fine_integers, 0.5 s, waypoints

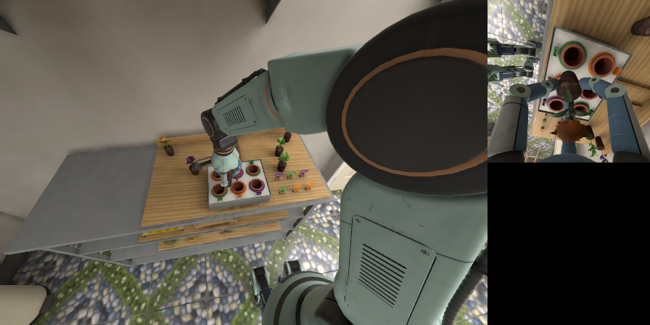R 379 207 163, 0 2 -100, 98 -22 0, 35, tips 0 -25 146, 23 13 147, -21 12 146. Base. Camera 48 198 668, 60 -10 -79, -16 -99 0
37858,20651,16287,-24396,-19559,-247,3467,0,-2532,14620,2294,1341,14658,-2074,1229,14597,0,0,0

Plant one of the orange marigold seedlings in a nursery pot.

37704,16812,14581,-26301,-16890,-206,2007,0,-1855,14383,1324,776,14294,-1287,797,14269,2,11,0
